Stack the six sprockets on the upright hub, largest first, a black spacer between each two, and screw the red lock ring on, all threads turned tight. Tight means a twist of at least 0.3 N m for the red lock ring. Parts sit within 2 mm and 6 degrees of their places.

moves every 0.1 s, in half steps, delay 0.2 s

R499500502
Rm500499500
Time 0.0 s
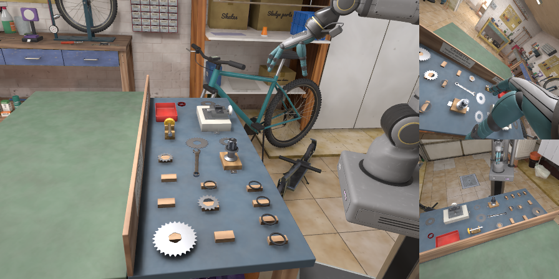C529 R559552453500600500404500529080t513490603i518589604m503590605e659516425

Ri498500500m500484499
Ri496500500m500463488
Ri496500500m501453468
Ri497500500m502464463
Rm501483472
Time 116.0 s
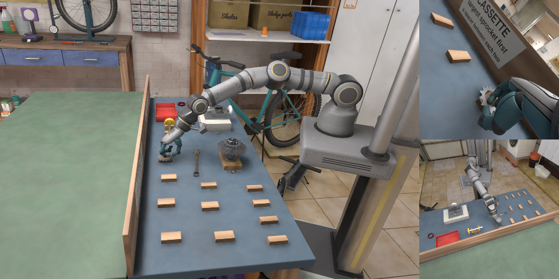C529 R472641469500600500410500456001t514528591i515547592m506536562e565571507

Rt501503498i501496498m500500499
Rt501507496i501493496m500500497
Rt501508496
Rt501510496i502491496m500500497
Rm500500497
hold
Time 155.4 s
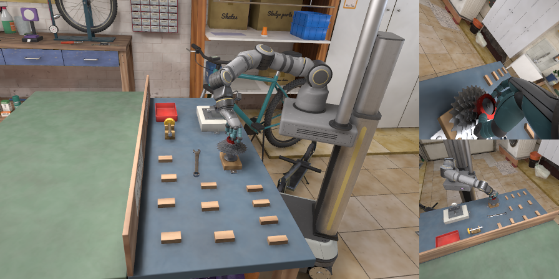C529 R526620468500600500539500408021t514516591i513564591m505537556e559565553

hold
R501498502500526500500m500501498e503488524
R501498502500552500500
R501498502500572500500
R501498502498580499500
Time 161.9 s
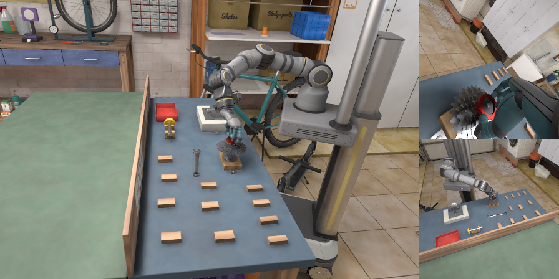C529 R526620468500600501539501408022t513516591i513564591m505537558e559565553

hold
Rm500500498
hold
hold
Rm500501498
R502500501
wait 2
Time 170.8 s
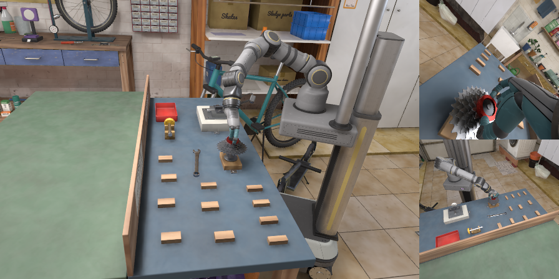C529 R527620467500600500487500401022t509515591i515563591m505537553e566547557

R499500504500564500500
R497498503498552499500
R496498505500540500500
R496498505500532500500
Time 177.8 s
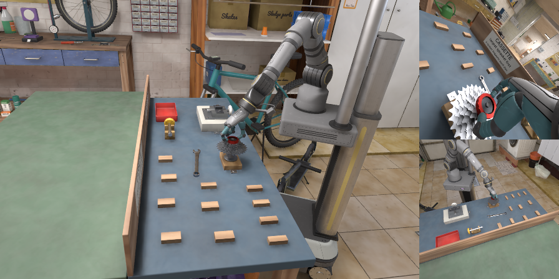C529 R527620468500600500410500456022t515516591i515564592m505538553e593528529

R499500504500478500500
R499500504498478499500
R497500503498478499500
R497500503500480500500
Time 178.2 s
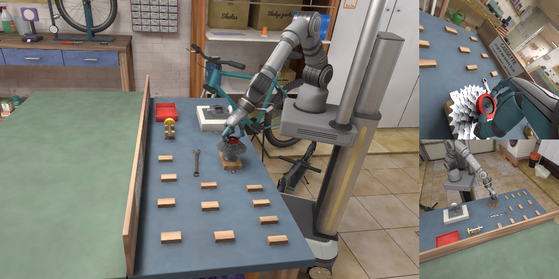C529 R527620468500600500416500446022t514516591i516564592m505538553e591528532

R498500501499480502500
R498500501499480502500
R499500502500480500500
R499500504500480500500
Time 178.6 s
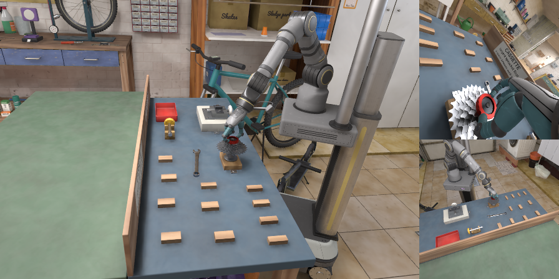C529 R527620468500600500422500438022t513516591i516564592m505538553e588529535

R497500503498480499500
hold
hold
Rt502525488
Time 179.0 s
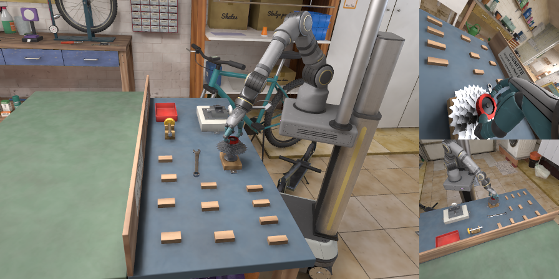C529 R527620468500600500428500431022t513516591i516564592m505538553e585530539

hold
hold
R499500502500488500500
R499502502500476500500
R499502502500462500500t503525489i502475487
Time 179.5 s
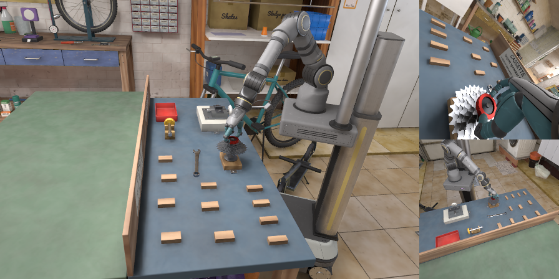C529 R527620468500600499429500430022t513516591i516564592m505538553e584530540

R498502501500454500500
R498502501500450500500
R498502501500448500500
R498502501498446499500
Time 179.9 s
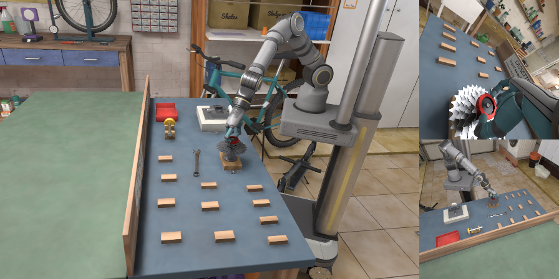C529 R527620468500600500443500418022t514516591i515564592m505538553e577535548

R498502499498446499500
R498502499498446499500
R498500499498446499500
R498500499498446499500
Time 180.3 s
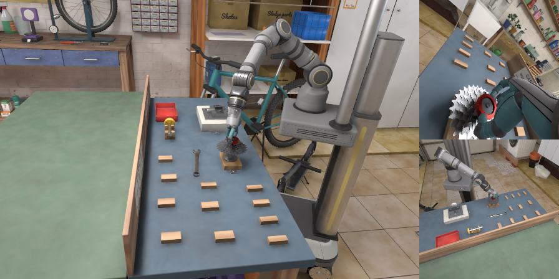C529 R526620468500600500468500405022t514516591i515564592m505538553e568544556

R498500499498446499500
R498502499498446499500
R499502498498446499500
R501502498498446499500t503525488
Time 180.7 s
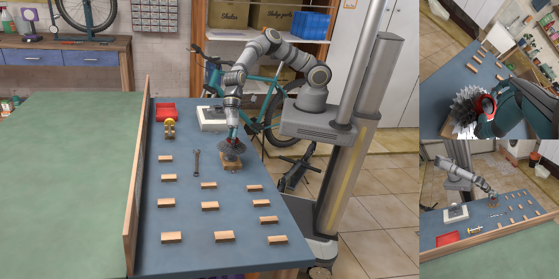C529 R526620468500600500495500400022t514516591i515564592m505538553e563554558

R501502498500446500500
R501502498500446500500
R501502496500450500500
R501502498498462499500
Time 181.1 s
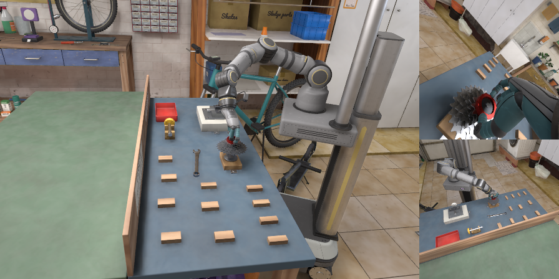C529 R526620467500600500523500403022t515516591i516564592m505538553e560561555

hold
hold
hold
hold
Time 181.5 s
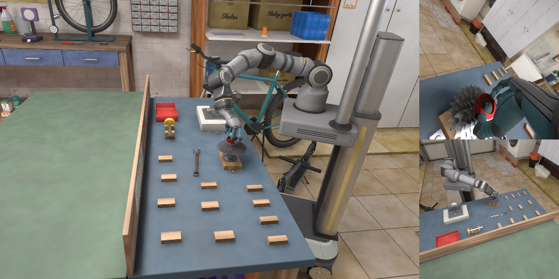C529 R526620467500600500541500409022t515516591i516564592m505538553e559565552

hold
R504500499t501514495i501486495
R506498502t500501500i500499500
R506496502t500499500i500501500
R506494502t500498500i500502500
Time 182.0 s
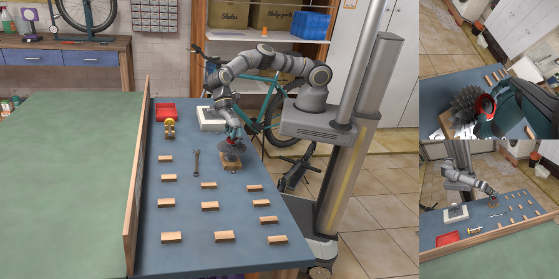C529 R526620467500600500542500409022t515516591i515564592m505538553e559565552

R504488501t500498500i500502500
R504482501500506500500t499497500i500502500
R502484501502538501500t499495499i499503499m500499503e508472529
R499490502502572501500t498496499m500499506e518444545
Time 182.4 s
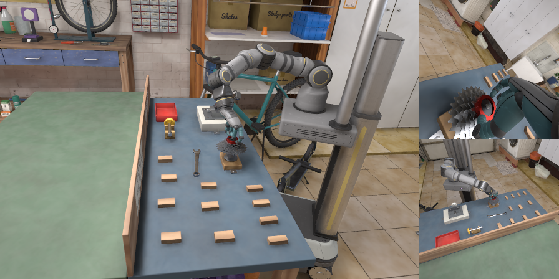C529 R527619467500600500542499409027t515513592i515567592m505538553e560564552

R499496502500600500500t499498499i498501499m500499506
R501498502500614500500m500500505
R503500503498620499500m500500504
R503502503498622499500
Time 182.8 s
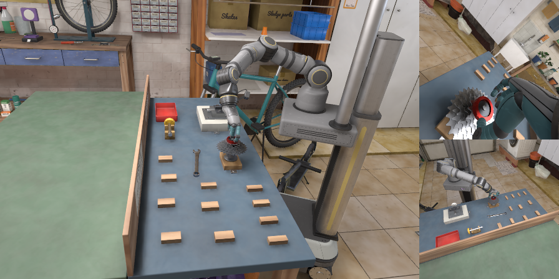C529 R527618467500600501500501400030t513509591i513569591m505536559e563553558

R501500504498622501500
R499496504498622501500
R494488505497624503500
R493480502494624505500
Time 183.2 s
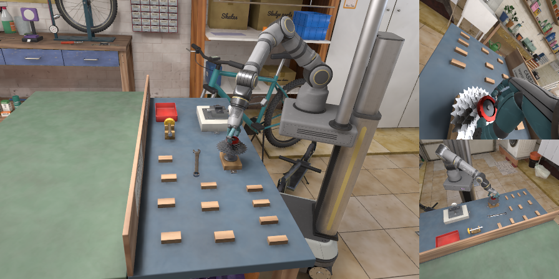C529 R528620467502600503440503420030t513510591i513569591m505536562e579533545

R494478500496624507500
R496484499496618507500
R498494499498588506500
R499506502501554504500
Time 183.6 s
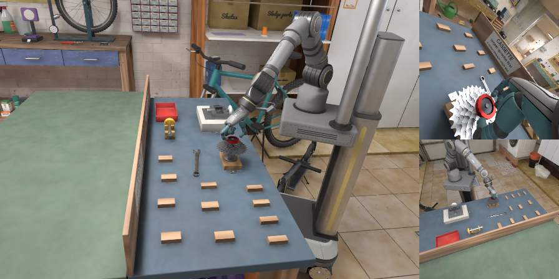C529 R527618468502600500404501472030t513510591i513569591m505536562e594528528

R499512502
R499514502
hold
hold
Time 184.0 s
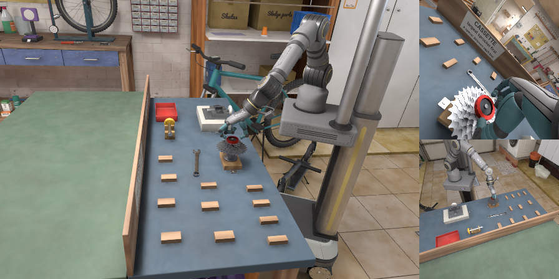C529 R527619468500600499400500495030t513510591i513569591m505536562e596530523

hold
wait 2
Rt500506500i500495500
Rt501511500i501490501
Rt500503500i500497500
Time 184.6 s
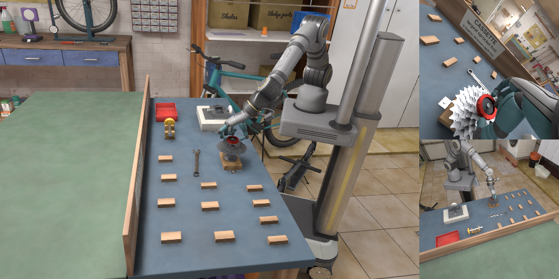C529 R527620467500600500400500495030t513510591i513569591m505536562e596531522

Rt500505499i501494498m500500498
Rt501509498i502490496m500500497
Rt501510497i502489496
Rt501511497i502487496m500500497
Rt501512497
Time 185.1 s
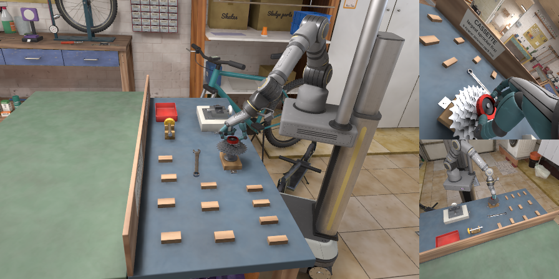C529 R527620467500600500400500495022t513515590i514564591m505536559e596531522

Rm500500497
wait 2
R501500502500480500500m500500498
R499500504500462500500
R499500504500444500500
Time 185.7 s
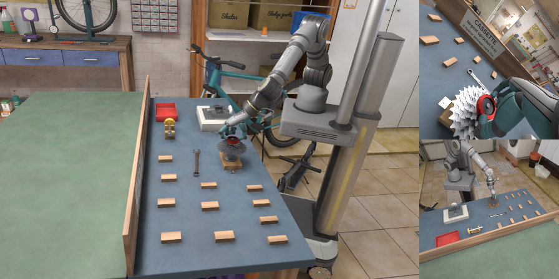C529 R527620467500600500400500494022t513515591i514564591m505536556e596531522

R499500502498438499500m500501498
R499500502498436499500
R501500502500434500500
R499500502500434500500
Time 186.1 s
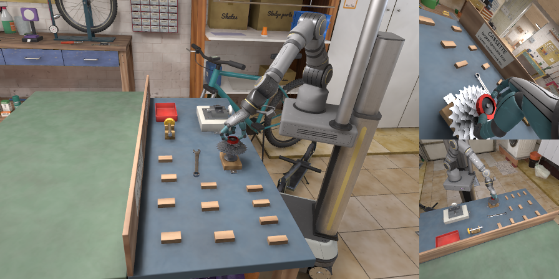C529 R527620468500600500407500464022t514515591i513564591m505537553e594529528

R501502502500434500500
R501502502500434500500
R501502502500434500500
R500502500498434499500
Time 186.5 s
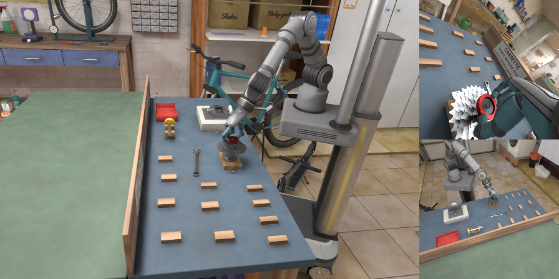C529 R527620468500600500425500434023t514516590i513564591m505537553e586529537

R500500500498434499500
R500500500498434499500
R500500500498434499500
R500498500498434499500e434590566
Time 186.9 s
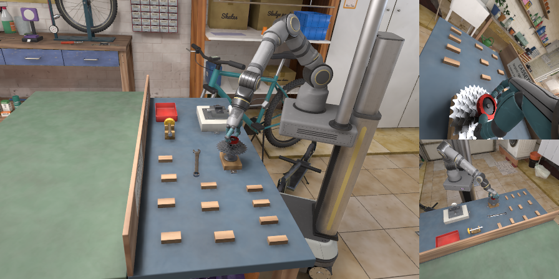C529 R527620468500600500451500413023t513515590i513564591m505537553e575536550

R500498500498434499500
R500498500498434499500
R500498500498434499500
R502500501499434498500
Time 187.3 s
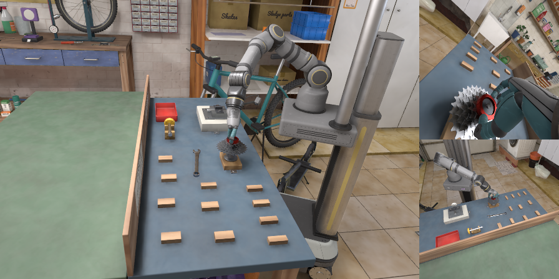C529 R527620467500600500484500401023t513515590i513564591m505537553e565549559

R502500501501434498500
R502500501501432498500
R502500501500436500500
R502500501498452499500
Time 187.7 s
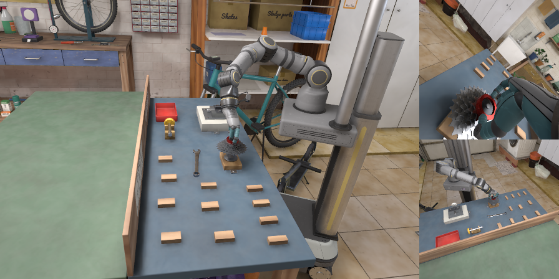C529 R526620467500600500519500402023t514515591i513563591m505537553e561560557

hold
hold
hold
hold
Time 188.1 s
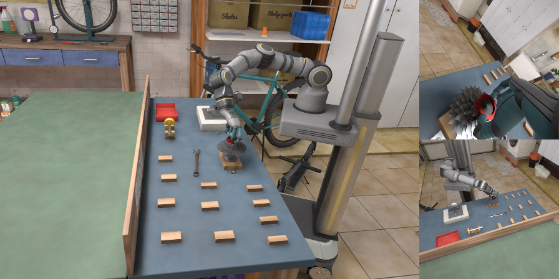C529 R526620467500600499538499408023t514515591i514563591m505537553e559565554

hold
Rt500510498i501491498
Rt500503499i500497499
R501496502t500499500i500501500
R501494502t500499500
R501488502t498498500i500502500
R501484502502508501500t499497500i500502500
R501484502502544501500t499497500i500503500
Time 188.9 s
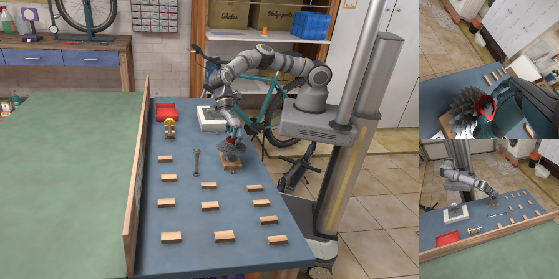C529 R527619467500600499539499408026t514513591i513565591m505537553e559565554

R501488502502584501500m500499503
R501494502500618500500t500499500m500499506
R503500503500634500500m500499506
R503504503498638499500m500500505
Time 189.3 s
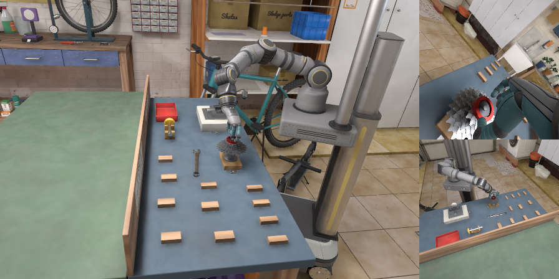C529 R527617467500600501506501400029t513510591i513568591m505536556e563555558

R501502504498638501500m500500504
R496494505495638503500e637386362
R493484504494636505500
R493478502494638507500
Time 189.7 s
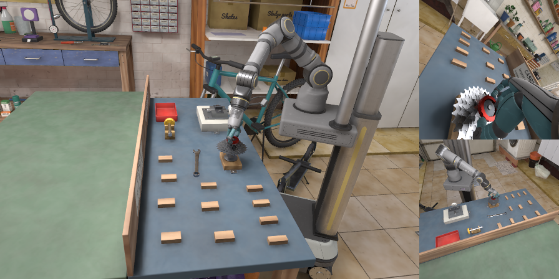C529 R528620468502600503439504421029t513510591i513568591m505536561e579533545

R494480500496638507500i499500500
R496488499496614507500
R498498499498574506500
R499508502
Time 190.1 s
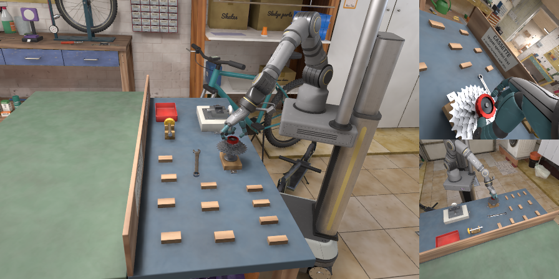C529 R527618468502600500402502479029t513510591i513569591m505536562e593529528

R499512502
R499510502
hold
hold
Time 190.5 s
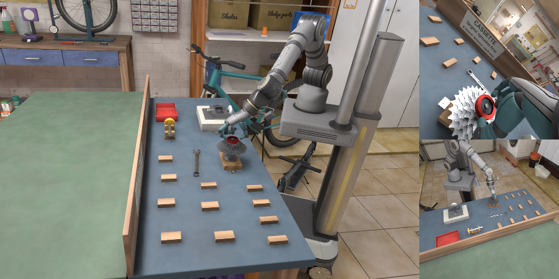C529 R527620468500600499400500495029t513510591i513569591m505536562e594530524

hold
hold
Rt500505500i500496500
Rt501506499i501491500
Ri501495500
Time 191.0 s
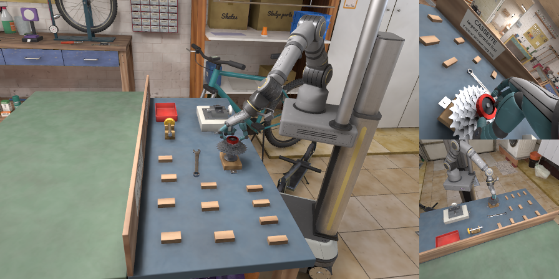C529 R527620468500600500400500495028t513511591i513568591m505536562e594531524

Rt501503500i500501500
Rt500501500i501497499
Rt500505499i501491497m500500498
Rt500510498i502486496m500500497
Ri502487496
Rt501512497i502487496m500500497
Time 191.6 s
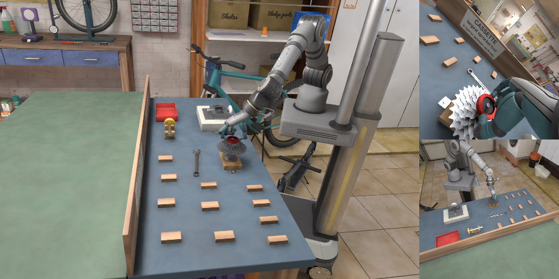C529 R527620468500600500400500495022t513515590i514564591m505536561e594531524

Rm500500497
hold
Rm500500497
hold
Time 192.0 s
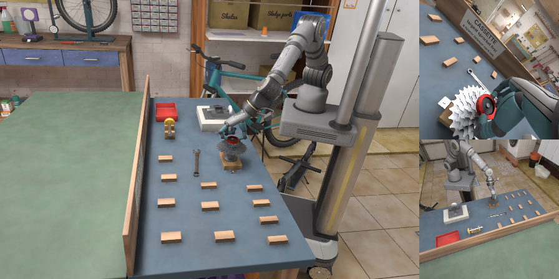C529 R527620468500600500400500495022t513516591i513564591m505536556e594531524

hold
R501500502500482500500m500501498
R499500502500462500500
R499500502500444500500
R499500502500438500500
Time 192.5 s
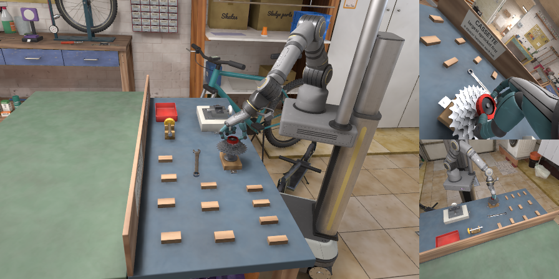C529 R527620468500600500401500488022t514516591i513564591m505537554e594530525

R499500502500436500500
R502500501500434500500
R502500501500434500500
R502502501500434500500
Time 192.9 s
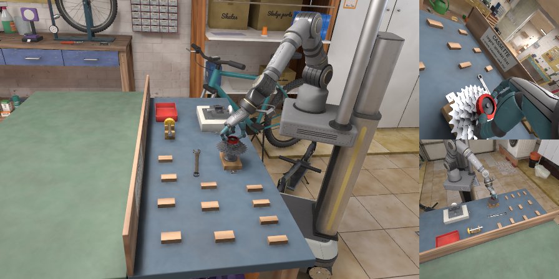C529 R527620468500600500410500456022t514516591i513564591m505537553e591529531

R502502501500434500500
R502502501498434499500
R502502501498434499500
R502500501498434499500
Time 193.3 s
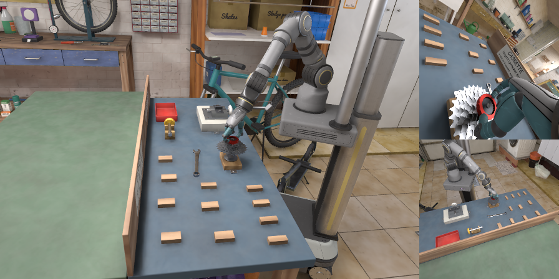C529 R527620468500600501430501428022t513516590i513564591m505537553e583531541

R500500500498434499500
R500500500498434499500
R499500502498434499500e434592566
R499500502498434499500
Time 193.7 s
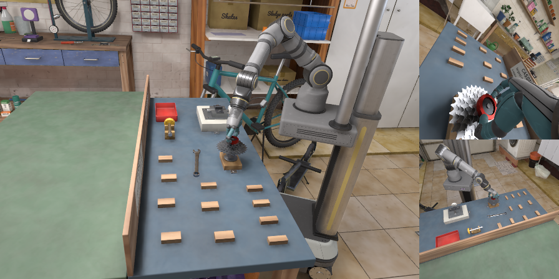C529 R527620467500600500459500409022t512515590i513564591m505537553e571540554

R501500502498434499500
R501500502498434499500
R502500501498434499500
R502500501500432500500
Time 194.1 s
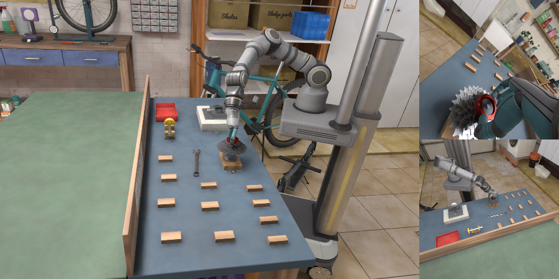C529 R527620467500600500492500400022t513515590i513563591m505537553e563553560

R502500501500432500500
R502500501501436498500
R502500501499454498500
hold
